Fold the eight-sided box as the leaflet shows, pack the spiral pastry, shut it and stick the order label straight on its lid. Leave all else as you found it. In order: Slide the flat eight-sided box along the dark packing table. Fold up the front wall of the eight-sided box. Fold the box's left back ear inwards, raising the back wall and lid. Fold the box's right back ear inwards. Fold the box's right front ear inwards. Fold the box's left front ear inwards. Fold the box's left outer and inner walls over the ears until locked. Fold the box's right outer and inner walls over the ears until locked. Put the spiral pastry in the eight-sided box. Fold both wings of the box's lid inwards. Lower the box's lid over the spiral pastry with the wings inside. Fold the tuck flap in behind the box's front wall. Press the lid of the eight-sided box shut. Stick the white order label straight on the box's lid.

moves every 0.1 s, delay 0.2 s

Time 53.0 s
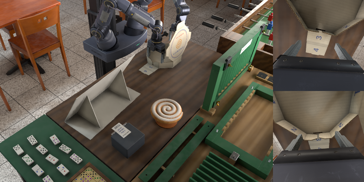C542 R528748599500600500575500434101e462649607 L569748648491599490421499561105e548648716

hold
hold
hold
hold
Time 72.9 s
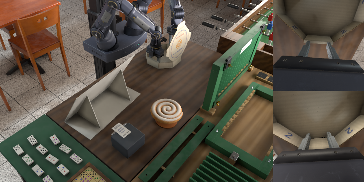C542 R527759599498600497577500436050e467651608 L563747642499600499424500565050e545648706

R497500497
R497501496
R497502496
hold
R500500500
R503499504
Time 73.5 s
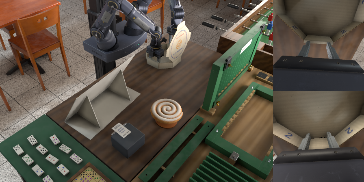C542 R527759599498600498577500436050e467651608 L563747641499600499424500565050e545648706

R504493505501500499500
R504486505502500498500
R502476503502500498500 L501511504
R500470502
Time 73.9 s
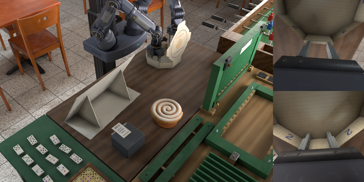C542 R528757600499600498577500436050e468651608 L563747642499600499424500565050e545648706

R496471497
R492480492
R491492489
R491501489
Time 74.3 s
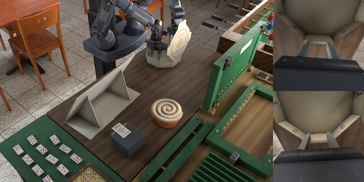C542 R527747599500600500577500436050e462647610 L563747642499600499424500565050e545648706

R491506490
R492508491
R493508492
R493503492 L503508507
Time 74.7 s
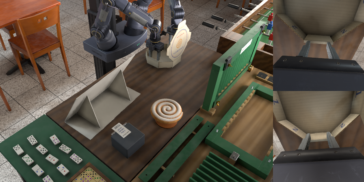C542 R526747598502600501577499436050e459647609 L562747641498600498424500565050e545648706

R494484493 L503492507
R493465493 L503473507
R498457500 L500459502
R499463502 L499463502
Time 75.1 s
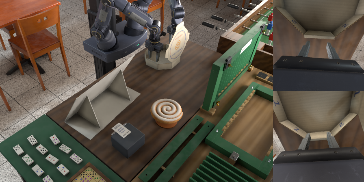C542 R525744596501600500577500436050e458647609 L563745642499600500424499565051e545647707

R500479501 L500478500
hold
R499500500
L499500501
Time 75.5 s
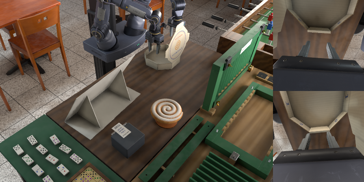C542 R525731596500600500577500436050e453644611 L563733642500600500424500565051e541644712

hold
hold
R498509498500499500500
R496518495500498500500
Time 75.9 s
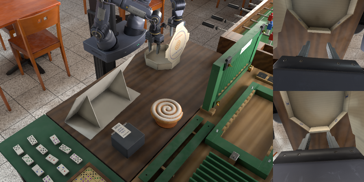C542 R525731596500600500577500436050e453644611 L563733643500600500424500565051e541644712

R495526493
R495527493
R496524496
R498518499
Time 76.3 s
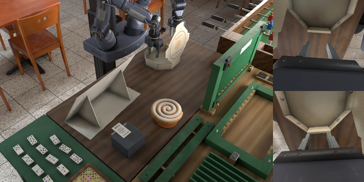C542 R524738594500600500578500438050e454645610 L563733643500600500424500565051e541644712

R499514500
R499511500
R499507500
R499507500
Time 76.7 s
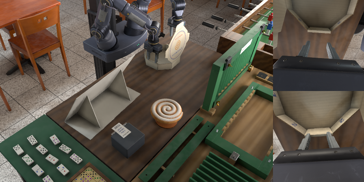C542 R523747593500600500578500438050e457647608 L563733643500600500424500565051e541644712

R499508500
R499505500
R499489500
R499470500
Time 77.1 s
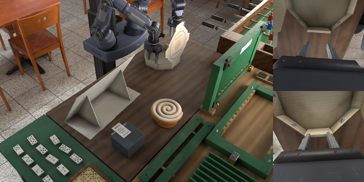C542 R523747593500600500578500438050e458647607 L563733643500600500424500565051e541644712

R499458501
R498462502
R499477502
R500492501
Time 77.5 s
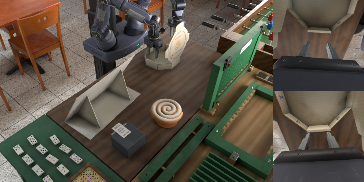C542 R523736593500600500578500438050e454645609 L563733643500600500424500565051e541644712

hold
hold
R497487499501500499538 L498486500498500501538
R495472496503500497500 L498471500497499502500
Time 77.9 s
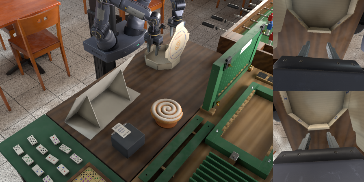C542 R523732593500600500578500438050e452644610 L563733642500600500424500565051e541644712

R493454493505500495500 L497452499495499504500
R493445492507500495500 L496443498494499505500
R493450493506500495500 L496448499494498505500
R495463495505500496500 L497461499495499504500
